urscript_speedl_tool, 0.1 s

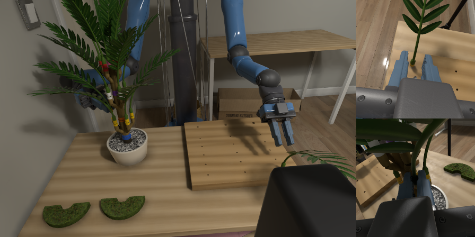R -258 353 636, 78 21 -59, -62 7 -78, 10. L 305 443 520, 4 58 -81, -100 1 -4, 26. Base. Camera 1264, -3 55 84, 100 6 0

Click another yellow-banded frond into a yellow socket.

speedl(in_tool([-0.007, 0.003, 0.001, 0.00, 0.00, 0.00]), a=5) # right
rq_move(254) # right
speedl(in_tool([0.001, 0.001, 0.039, 0.00, 0.00, 0.00]), a=5) # left
rq_move(185) # left
set_base([0.000, 0.000, 0.00])
